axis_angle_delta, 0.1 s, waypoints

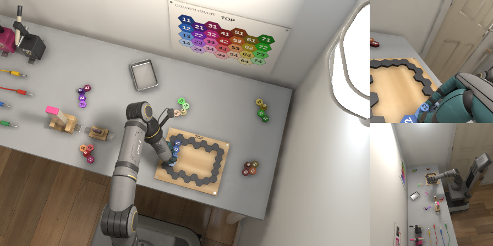R 416 -29 842, 14 -29 -95, -87 -49 2, 3, tips 13 27 104, 14 49 106, 5 37 56. Base. Camera 133 -147 2144, 29 8 -95, 26 -96 0

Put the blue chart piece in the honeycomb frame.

position: 0.0 -0.2 -0.2; rotation: -0.84 -0.54 0.01 2.8; gripper: 0.0; thumb: 0.0 0.6 -0.2; index: 0.0 -0.6 -0.2; middle: 0.0 0.0 0.0
base: 0.0 0.0 0.0
